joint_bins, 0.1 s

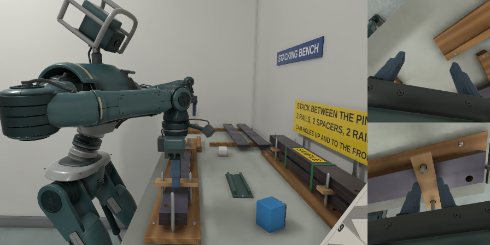R joints 81 67 -81 118 -93 92 43, 391 -286 89, 0 1 -100, 13 -99 -1, 31. L joints 124 103 -109 84 -99 104 -60, 277 649 132, -1 0 -100, 66 75 -1, 86. Torso joints 391. Base. Camera 514 -863 335, -17 97 -16, 98 17 -1

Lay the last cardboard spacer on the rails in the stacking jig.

126 128 127 128 126 126 128 49 128 128 128 128 128 128 128 199 128 128 128 128
